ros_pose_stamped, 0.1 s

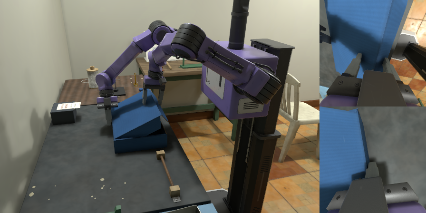R 590 -110 57, 0 50 -87, 100 1 0, 0. L 383 -115 145, 13 0 -99, -99 -1 -13, 65. Base. Camera 560 968 626, -18 -89 -42, -98 19 0
right_pose: {position: {x: 0.5901, y: -0.1103, z: 0.0569}, orientation: {x: -0.680, y: -0.686, z: -0.183, w: 0.183}}
right_gripper: {position: 0.0000}
left_pose: {position: {x: 0.3831, y: -0.1154, z: 0.1447}, orientation: {x: -0.711, y: 0.701, z: -0.045, w: 0.045}}
left_gripper: {position: 0.0648}
base: {forward: 0.0000, left: 0.0000, turn_left: 0.000}

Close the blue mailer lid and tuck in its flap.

right_pose: {position: {x: 0.5889, y: -0.1101, z: 0.0562}, orientation: {x: -0.681, y: -0.685, z: -0.182, w: 0.184}}
left_pose: {position: {x: 0.3976, y: -0.1147, z: 0.1220}, orientation: {x: -0.708, y: 0.698, z: -0.075, w: 0.074}}
left_gripper: {position: 0.0640}
